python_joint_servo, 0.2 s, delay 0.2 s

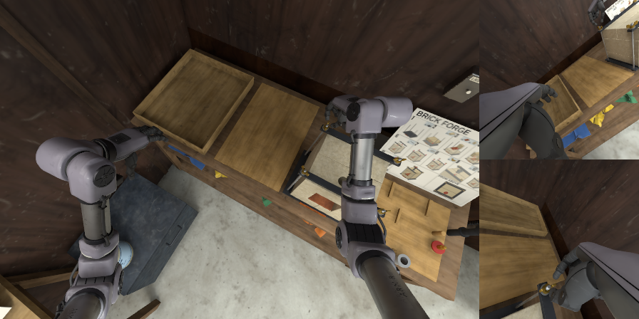R joints 27 12 94 21 -85 -13, 603 -317 315, 0 -1 -100, 96 27 0, 6, tips 15 31 124, 22 61 125, 5 44 74, -11 40 65, -27 38 59. L joints 9 20 131 36 -100 -8, 450 270 361, 0 0 -100, -86 50 0, 96, tips 15 25 117, 27 -118 116, 5 -119 117, -17 -119 114, -42 -113 95. Torso joints 786. Base. Head 0 68. Camera 216 0 934, 37 0 -93, 0 -100 0
right.servo_j([0.476, 0.209, 1.641, 0.363, -1.485, -0.219])
right.gripper.move(0.006)
right.move_thumb(0.015, 0.031, 0.124)
right.move_index(0.022, 0.061, 0.125)
right.move_middle(0.005, 0.044, 0.074)
right.move_ring(-0.011, 0.040, 0.065)
right.move_little(-0.027, 0.038, 0.059)
left.servo_j([0.153, 0.348, 2.294, 0.628, -1.749, -0.135])
left.gripper.move(0.096)
left.move_thumb(0.015, 0.025, 0.117)
left.move_index(0.027, -0.118, 0.116)
left.move_middle(0.005, -0.119, 0.117)
left.move_ring(-0.017, -0.119, 0.114)
left.move_little(-0.042, -0.113, 0.095)
torso.move(0.786)
base.move(0.000, 0.000, 0.000)
head.move(-0.001, 1.195)

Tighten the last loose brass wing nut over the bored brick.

right.servo_j([0.436, 0.389, 1.731, 0.716, -1.576, -0.415])
right.gripper.move(0.009)
right.move_thumb(0.015, 0.029, 0.125)
right.move_index(0.021, 0.063, 0.126)
right.move_middle(0.005, 0.043, 0.074)
right.move_ring(-0.011, 0.040, 0.066)
left.servo_j([0.152, 0.348, 2.296, 0.627, -1.749, -0.134])
left.move_index(0.028, -0.119, 0.116)
left.move_middle(0.005, -0.120, 0.118)
left.move_little(-0.042, -0.114, 0.094)
